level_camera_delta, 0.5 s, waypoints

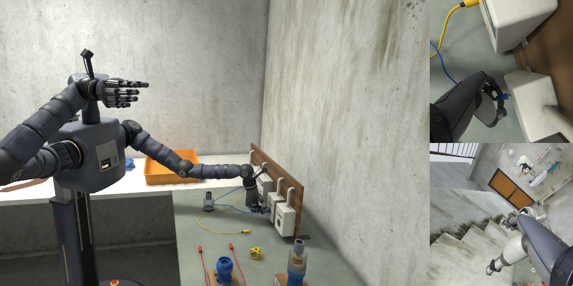R -200 63 779, 100 -1 0, 0 -2 -100, 96, tips 15 -12 123, 21 106 124, 4 106 125, -13 107 122, -28 104 102. L 253 683 1217, 52 61 -60, 16 -76 -63, 1, tips 15 -35 106, 19 -56 108, 6 -45 62, -11 -43 55, -22 -42 51. Base. Camera 748, 0 27 96, 100 -2 0

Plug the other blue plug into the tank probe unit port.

R501500500 L514495499500500499499t505480488i505520486m500500500r501500500l501501501 B500500500
